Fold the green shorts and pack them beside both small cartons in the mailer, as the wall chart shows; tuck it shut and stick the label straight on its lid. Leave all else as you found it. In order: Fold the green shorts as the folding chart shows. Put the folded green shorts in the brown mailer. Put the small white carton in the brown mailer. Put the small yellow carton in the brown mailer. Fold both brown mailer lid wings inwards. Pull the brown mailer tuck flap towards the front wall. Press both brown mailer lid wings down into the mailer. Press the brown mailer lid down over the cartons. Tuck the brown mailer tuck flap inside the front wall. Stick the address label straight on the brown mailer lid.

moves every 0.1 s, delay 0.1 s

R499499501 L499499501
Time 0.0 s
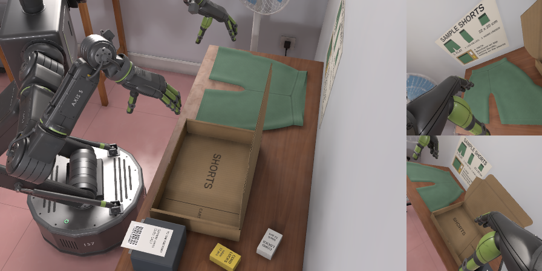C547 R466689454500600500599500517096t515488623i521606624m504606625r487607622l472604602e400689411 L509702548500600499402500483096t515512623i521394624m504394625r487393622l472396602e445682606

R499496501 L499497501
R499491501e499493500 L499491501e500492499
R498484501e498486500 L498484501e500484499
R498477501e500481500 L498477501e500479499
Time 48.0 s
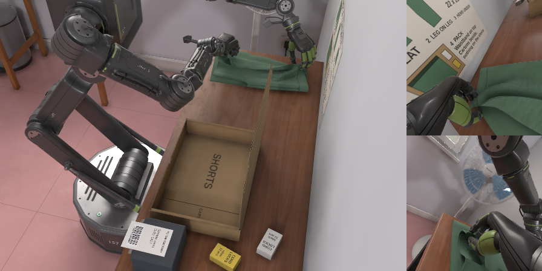C547 R521754598519593532546463581000t518544622i525558626m504557625r488552622l472553609e477709491 L590755583508599488443514581029t515475625i521431625m504431625r488430621l473429609e502696622

hold
hold
hold
L498497499
Rt500520490i496484493m501493497r500502500l500502500 L498496500
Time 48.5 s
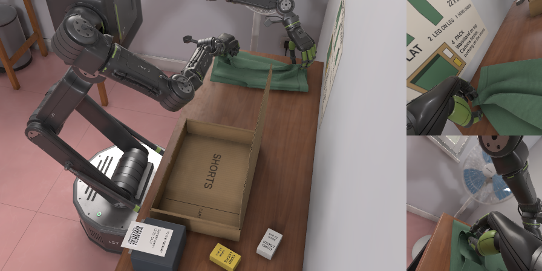C547 R521754598519593533546463581000t518544622i525558626m504557625r488552622l472553609e477709491 L590755583508599488443514581029t515475625i521431625m504431625r488430621l473429609e502696622

R499498500t498504498i497494497m500499499r500506500l500506500 L499495501
R500498500501499499500t497490502i498502499m500504500r500510500l500508500 L499495500
R500498501t497486502i497504499m500506500r500508499l501507500 L498494500
R499499501501500499500t497486502i498505499m500506500r500506500l500507500 L498494501501500500500
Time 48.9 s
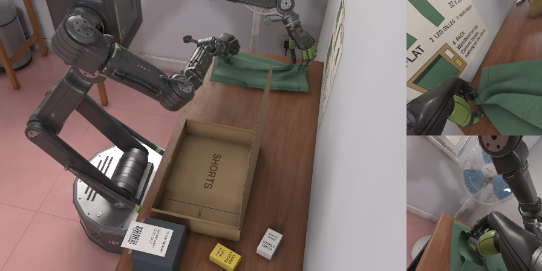C547 R521753599519592533545462581002t517542622i523559625m504559625r488557622l472558609e477709491 L590753584508599488443514581029t515475625i521431625m504431625r488430621l473429609e502695623

R499498501502499499500t499490501i499506500m500505500r500506500l500508500 L498494501
R499498501t500495500m500504500r500505500 L498493500
R500498502501500499500i500503501 L497493500500501501500
R500498503502499499500 L497492500501501501500
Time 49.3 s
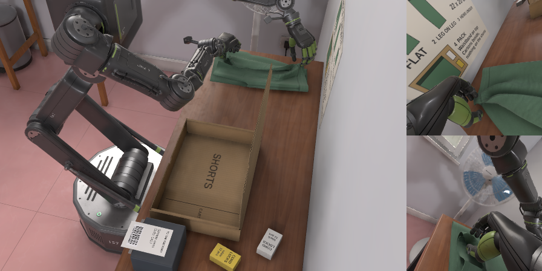C547 R521753599520592535544460580024t515527624i521565625m504566625r488566622l472568609e477710491 L590751584508599489443513581029t515475625i521431625m504431625r488430621l473429609e502694624

R500499504502499499500 L497492500501501500500
R500499505502499499500r500501500l500501500 L496491500501501500500
R499498507503499498500 L495491499501502500500
R500498508503499498500 L495491500
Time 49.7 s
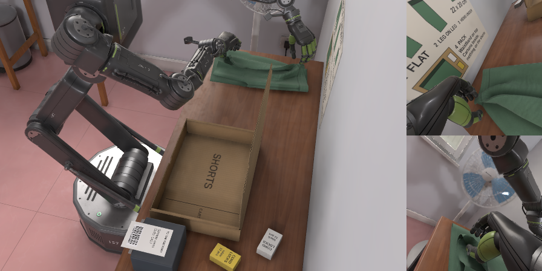C547 R522753602520590538542457580025t515527624i521567626m504567625r488567621l472569609e477710493 L589748584507599491445512582029t515475625i521431625m504431625r488430621l473429609e502693626

R500498508503499499500 L494491499501502501500
R500498507503500499500e501498508 L493492499501502501500
R499499504502500499500e504494505
R499499501e507490502 L497498499
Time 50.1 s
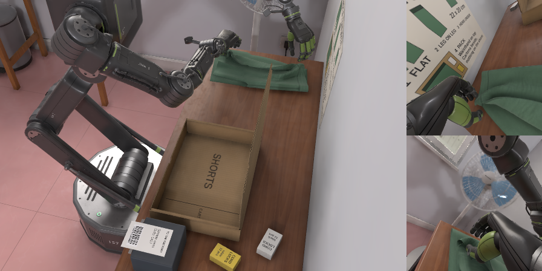C547 R522753606522588542540452578025t515527624i521567626m504567625r488568621l472569609e477709496 L587745584506599492447510584029t515475625i521431625m504431625r488430621l473429609e501692628

Re508489501
Re508489501
R499498502501499499500 L496496499500501500500
R499498505502499499500 L493493499501502500500
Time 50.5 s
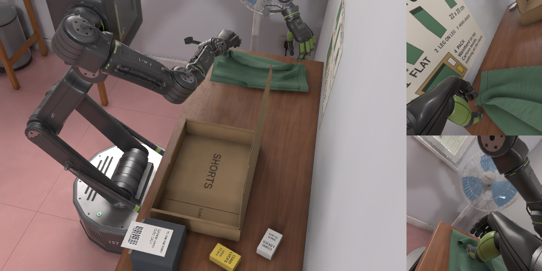C547 R522753606522588543540452578025t515527624i521567626m504567625r488568621l472569609e480705496 L586745584505599492447510584029t515475625i521431625m504431625r488430621l473429609e501692629

R499499506502499499500 L491492499501503501500
R499499507502499499500 L490492498501504501500
R500499506502499499500 L490492497501503501500
R499498506502499499500 L490493497501503500500
